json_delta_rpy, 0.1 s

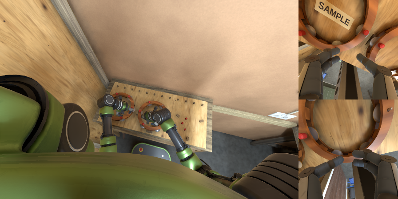R 324 67 95, 0 0 -100, -18 -98 0, 19, tips 0 -19 130, 12 17 131, -12 17 131. L 335 259 117, 0 0 -100, 41 -91 0, 40, tips 0 29 145, 12 -28 146, -12 -28 146. Base. Camera 92 16 941, 43 11 -90, 24 -97 0

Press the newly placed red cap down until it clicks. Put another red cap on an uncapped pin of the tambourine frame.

{"right": {"position": {"x": 9.1, "y": -21.1, "z": -0.2}}, "left": {"position": {"x": -4.0, "y": -9.3, "z": 0.2}}}
